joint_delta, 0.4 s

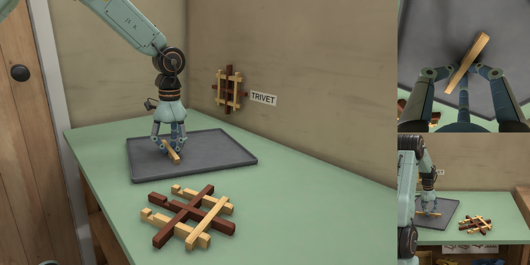R joints 13 27 95 4 47 0, 489 -111 25, 0 1 -100, 97 -26 0, 19, tips 0 -19 147, 15 9 147, -13 8 147. Torso joints 166. Camera 127 -696 332, 58 73 -35, 78 -62 0

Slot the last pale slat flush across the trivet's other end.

R501490497499513501483t500505498i495497498m504497497
